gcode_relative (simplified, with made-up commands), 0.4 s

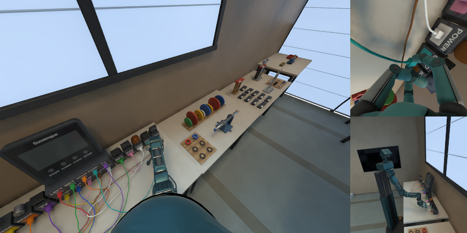R 577 84 48, 59 25 -77, 71 31 64, 25, tips 0 30 106, 15 9 150, -13 8 150. Base. Head -8 45. Camera 110 -12 848, 70 -10 -71, -14 -99 0

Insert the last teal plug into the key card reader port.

G91 G1 X25.5 Y13.5 Z-12.4 A0.0 B0.1 C9.0 S10.5
